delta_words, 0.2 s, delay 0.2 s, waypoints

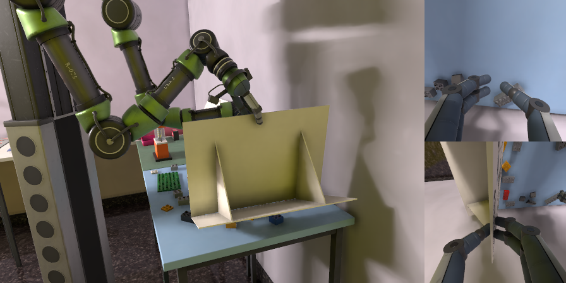R 112 155 793, 47 87 15, -31 0 95, 0, tips 0 -11 144, 12 6 146, -12 2 144. L 131 409 1191, 19 98 -8, -18 11 98, 15, tips 0 17 146, 12 -16 146, -12 -15 146. Base. Camera 492, -2 26 97, 100 6 0

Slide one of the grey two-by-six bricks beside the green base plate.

R up 1 away 1 ccw 1t500511495i500492497m500490494 L right 74 down 13 away 36 tipnear 10 ccw 5 tipleft 1 open 1t500500500i500499501m500500499 B500500500
